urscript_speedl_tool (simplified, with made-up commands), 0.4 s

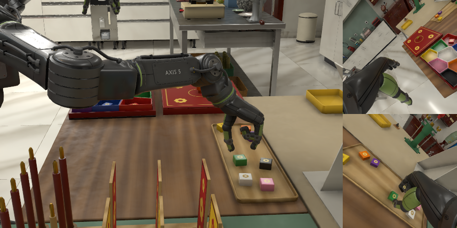R 166 443 911, -1 100 0, 98 1 18, 24, tips 15 20 124, 15 74 125, 6 43 74, -10 40 66, -21 39 60. L -263 220 1589, 0 100 1, -100 0 4, 96, tips 15 12 123, 21 -106 124, 4 -106 125, -13 -107 122, -28 -104 102. Base. Camera 495, 0 37 93, 100 1 0

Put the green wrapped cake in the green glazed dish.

right: speedl(in_tool([-0.005, -0.014, 0.059, -0.02, 0.00, -0.11]), a=5)
right: rq_move(201)
right: set_thumb([0.000, 0.013, 0.000])
right: set_index([0.000, -0.010, 0.000])
right: set_middle([0.000, 0.000, 0.000])
right: set_ring([0.000, 0.000, 0.000])
right: set_little([0.000, 0.000, 0.000])
left: speedl(in_tool([0.001, 0.001, -0.001, 0.00, 0.00, 0.00]), a=5)
left: rq_move(0)
left: set_thumb([0.000, 0.000, 0.000])
left: set_index([0.000, 0.000, 0.000])
left: set_middle([0.000, 0.000, 0.000])
left: set_ring([0.000, 0.000, 0.000])
left: set_little([0.000, 0.000, 0.000])
set_base([0.000, 0.000, 0.000])
